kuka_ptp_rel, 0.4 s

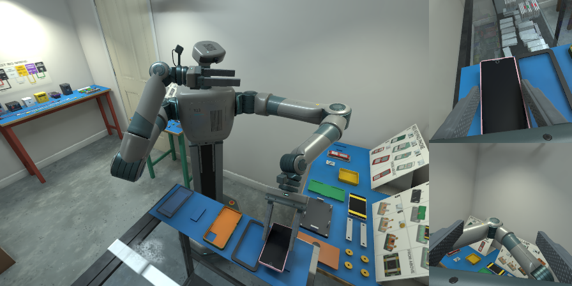R joints 84 14 -22 135 -99 72 36, 372 70 482, 12 99 -7, 99 -12 4, 128. L joints 99 42 -105 105 -117 42 34, 753 133 56, 60 -38 -70, -64 -76 -13, 73. Torso joints 748. Base. Camera 1091 -116 688, -83 12 -55, 16 99 -2

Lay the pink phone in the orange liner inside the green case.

R: PTP_REL {A1 0.29, A2 -0.05, A3 0.05, A4 -0.36, A5 0.16, A6 0.03, A7 -0.08}
L: PTP_REL {A1 -0.25, A2 0.51, A3 2.18, A4 8.66, A5 -1.48, A6 2.63, A7 9.54}
L: GRIP(68.0)
SET_torso({t1 -2.6})
